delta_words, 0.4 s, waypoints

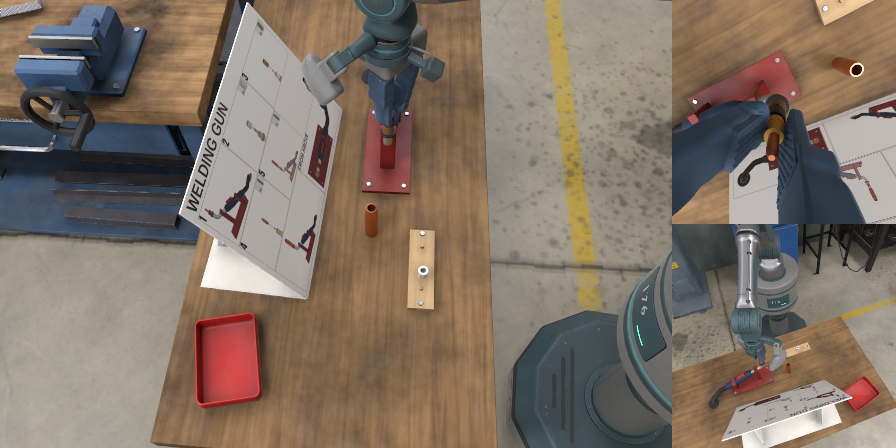R 39 720 606, 0 100 -1, -74 0 -67, 14. Base. Camera 928, -5 87 49, 100 6 0

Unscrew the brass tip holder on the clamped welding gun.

R right 6 up 1 near 2 ccw 54 close 3 B500500500
